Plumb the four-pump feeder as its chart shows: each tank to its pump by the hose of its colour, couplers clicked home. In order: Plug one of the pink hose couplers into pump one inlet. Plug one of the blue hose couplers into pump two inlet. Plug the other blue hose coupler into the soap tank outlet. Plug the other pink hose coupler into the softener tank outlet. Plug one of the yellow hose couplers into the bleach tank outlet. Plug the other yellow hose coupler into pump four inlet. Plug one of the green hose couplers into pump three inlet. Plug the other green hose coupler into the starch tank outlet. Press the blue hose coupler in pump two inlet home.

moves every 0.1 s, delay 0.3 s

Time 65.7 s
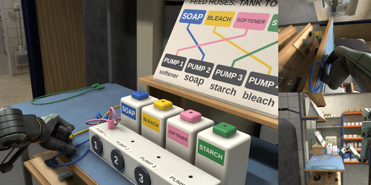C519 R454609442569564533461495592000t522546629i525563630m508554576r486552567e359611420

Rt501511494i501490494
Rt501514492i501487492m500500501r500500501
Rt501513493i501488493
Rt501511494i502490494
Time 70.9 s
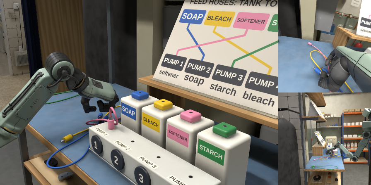C519 R467600492492592538594495533013t522534629i523579631m508553590r486549580e381605436

R496507509500513500500
R496510509500513500500
R496513508500512500500
R497514507500510499500
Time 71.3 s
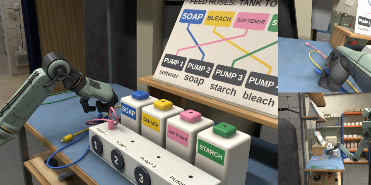C519 R466601494495592539597495524013t522534629i523579631m508553590r486549580e378606437

R499514504
R498512501500501500500
R494508499
R490506499
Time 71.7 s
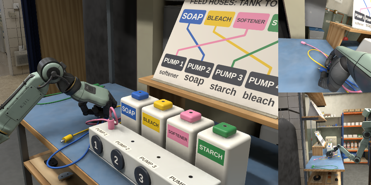C519 R465607498503592539600495505013t522534629i523579631m508553590r486549580e372608438

R490504499
R491505499
R492506499
R494506499
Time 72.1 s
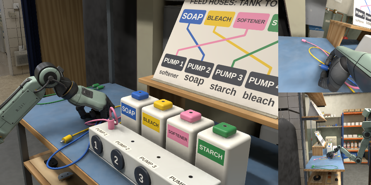C519 R462610498503592540600494505013t522534629i523579630m508553590r486549580e368609437

Rt500503500i500497500
Rt500505500i500495500
hold
Ri501495500
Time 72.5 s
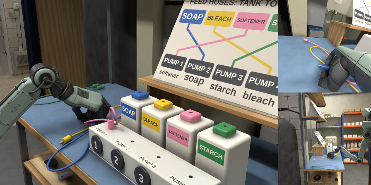C519 R460610498504592540600493505014t522534629i523581630m508553590r486549580e365610436

Ri501495500
Ri500495500
Rt500501500i500495500
Rt500502500i500495500
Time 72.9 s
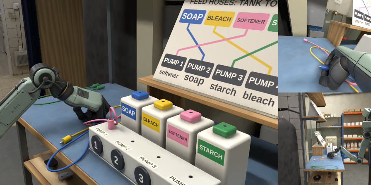C519 R460610497505592540600493505007t522539629i524577631m508553590r486549580e365610436

Ri500495500
Rt500501499i500497499
Rt501510494i502489494m500500497r500500497
Rt502519490i503482490m500499496r500500496
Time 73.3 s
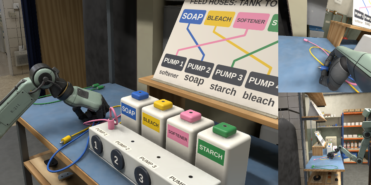C519 R460610498505592540600493505004t522539629i524572631m508553590r486549580e365610436

R500503499t503522488i504480488
R500500500i503480488m500500496r500500497
R500495500t502522488i502479487m500500496r500500497
R500490500m500500496r500500497
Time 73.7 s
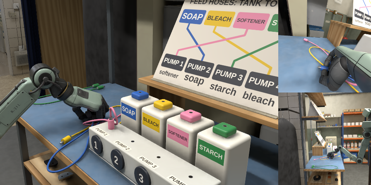C519 R459610497504592539600493505002t523540628i526570630m508553587r486549577e365610436

R500486500t502519491i504482490m500500496r500501497
R500485500t501514493i503485492m500500496r500501497
R500488500t500510495i502489495m500500496r500501497
R500494500m500500497r500501497
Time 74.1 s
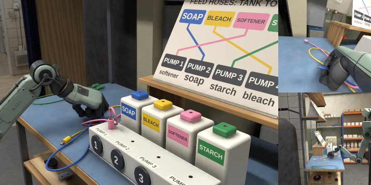C519 R459607497503592539600494505001t523541629i524570631m508552582r486549573e366609436

Rm500501497r500501497
hold
Rm500501498r500501498
hold
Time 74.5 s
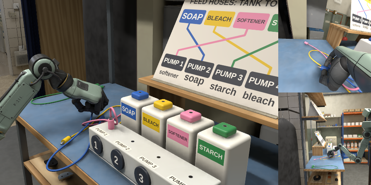C519 R459603497503592539600495505002t523541629i524570631m508553577r486550569e369609438

R501496499
R501487497499498498500
R502477491498494495500
R505467482496488492500
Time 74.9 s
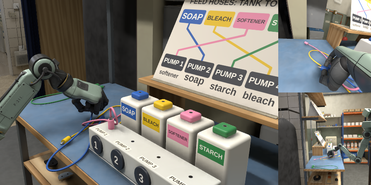C519 R459603497503592539600495505002t523541629i524570631m508554575r486551567e369609438

R507461474493483488500
R510461467492481485500t501513494i502487493m500500501
R511464464492480483500t502515493i503485492
R512467463491481482500t502517491i504483490
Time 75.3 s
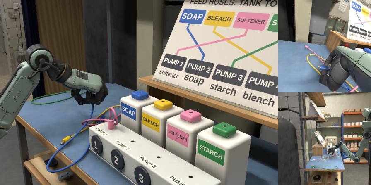C519 R461594493506593537598488515002t523541629i524570631m508554575r486551567e374607438

R513469463491482481500t502519490i504482489
R514472463491482481500t502521488i505480487
R515475462490483480500t502522487i505479486
R516477462490484480500
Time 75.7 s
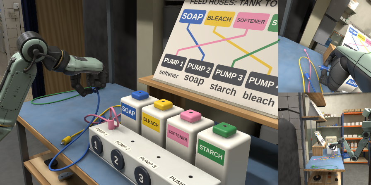C519 R467576475524593527580466548002t523541629i524570631m508554576r486551567e383605433

R516479462490485480500
R517482462489486479500
R518485462488487479500
R519489461488488479500
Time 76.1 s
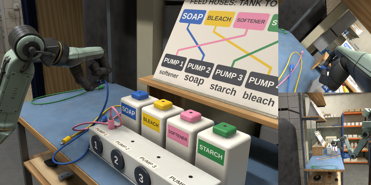C519 R474564458545586522552454572002t524541629i524570631m508554576r486551567e391601424

R520493462487488478500
R521498463486489478500
R521504464486491479500
R521511466486493479500
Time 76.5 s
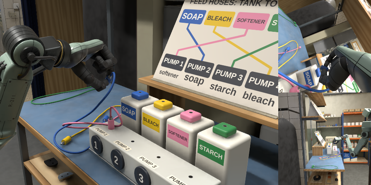C519 R483558441567571519521457588002t524541629i524570631m508554576r486551567e395598413

R520520471486494480500
R518531476487496482500
R514538481488497485500
R509538488491498489500
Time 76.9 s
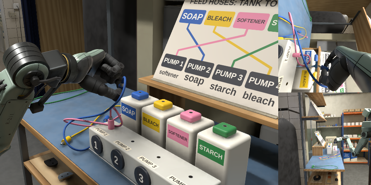C519 R493560425585550517496474597002t524541629i524570631m508554576r486551567e394597406

R504533494495499493500
R502524498t501522488i504479487
R501515500t501521488
Rt502522487i505478486
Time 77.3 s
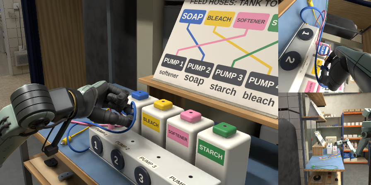C519 R499575418593534515488490599002t524541629i524570631m508554576r486551567e387601406

hold
hold
R500501500
R500501500
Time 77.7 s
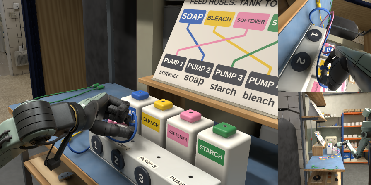C519 R499580418593533514488491599002t524541629i524570631m508554576r486551567e384603408

hold
hold
hold
hold
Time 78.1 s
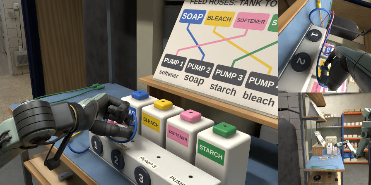C519 R499580418593534514488491599002t524541629i524570631m508554576r486551567e384603408

hold
hold
hold
hold
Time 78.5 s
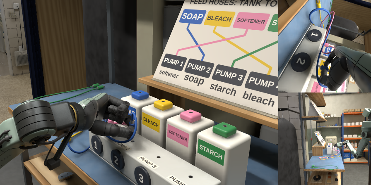C519 R499580418593534514488491599002t524541629i524570631m508554576r486551567e384603408

hold
hold
R500500500
hold
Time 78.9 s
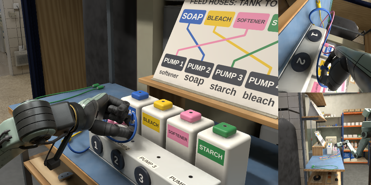C519 R499580418593534514488491599002t524541629i524570631m508554576r486551567e384603408

hold
hold
hold
hold
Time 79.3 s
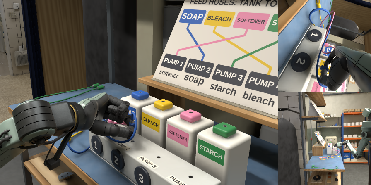C519 R499580418593534514488491599002t524541629i524570631m508554576r486551567e384603408

hold
hold
hold
hold
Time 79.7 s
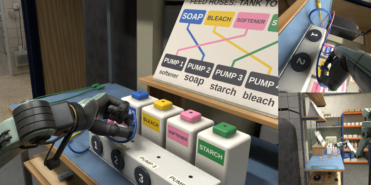C519 R499580418593534514488491599002t524541629i524570631m508554576r486551567e384603408

hold
hold
hold
hold
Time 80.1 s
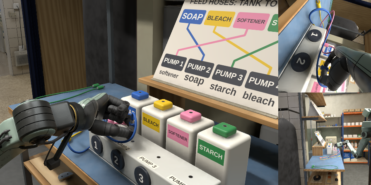C519 R499580418593534514488491599002t524541629i524570631m508554576r486551567e384603408

hold
hold
hold
hold
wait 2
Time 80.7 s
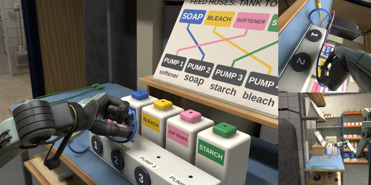C519 R499580418593534514488491599002t524541629i524570631m508554576r486551567e384603408

hold
hold
hold
hold
hold
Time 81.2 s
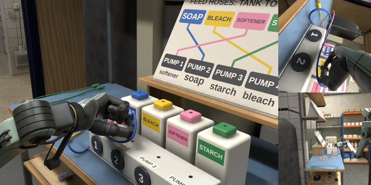C519 R499580418593534514488491599002t524541629i524570631m508554576r486551567e384603408

hold
hold
hold
hold
hold
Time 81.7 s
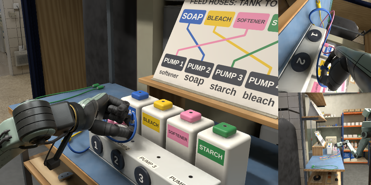C519 R499580418593534514488491599002t524541629i524570631m508554576r486551567e384603408

hold
hold
hold
hold
hold
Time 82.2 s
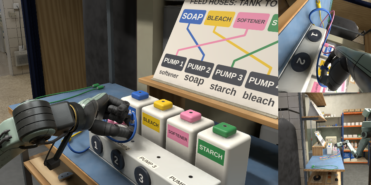C519 R499580418593534514488491599002t524541629i524570631m508554576r486551567e384603408

hold
hold
hold
hold
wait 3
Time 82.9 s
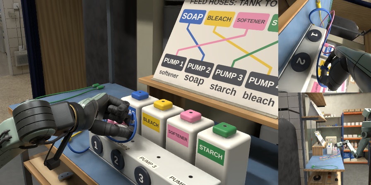C519 R499580418593534514488491599002t524541629i524570631m508554576r486551567e384603408

hold
hold
hold
hold
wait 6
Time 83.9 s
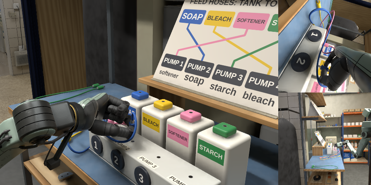C519 R499580418593534514488491599002t524541629i524570631m508554576r486551567e384603408

hold
hold
hold
hold
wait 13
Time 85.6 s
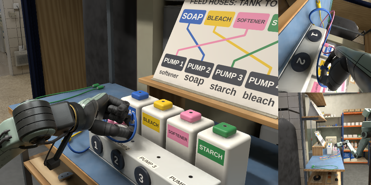C519 R499580418593534514488491599002t524541629i524570631m508554576r486551567e384603408

hold
hold
hold
hold
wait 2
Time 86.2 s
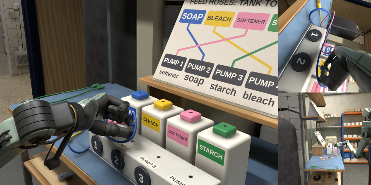C519 R499580418593534514488491599002t524541629i524570631m508554576r486551567e384603408

hold
hold
hold
hold
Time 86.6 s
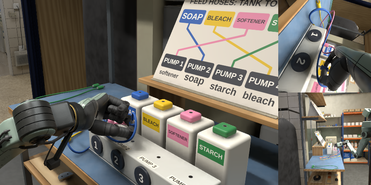C519 R499580418593534514488491599002t524541629i524570631m508554576r486551567e384603408

hold
hold
hold
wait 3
R500502500500500496500
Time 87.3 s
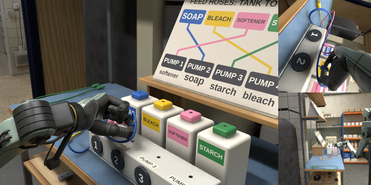C519 R499580418593534514488491599002t524541629i524570631m508554576r486551567e384603408

R500503500501500493500
R500504500501500492500
R499505500501500492500
R499505500501500491500
